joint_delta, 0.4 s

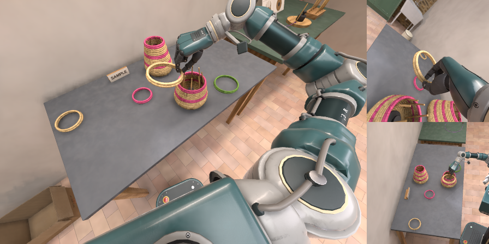R joints 79 72 -64 107 128 -64 -61, 481 -170 247, 23 28 -93, 1 96 29, 0, tips 15 36 124, 16 57 125, 7 45 64, -10 42 57, -22 42 52. Torso joints 631. Base. Camera 115 -30 536, 47 -19 -86, -38 -93 0

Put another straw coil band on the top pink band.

R510502484339545389361501t501505499i501495498m500500500r500500500l501499501 T496 B500500500
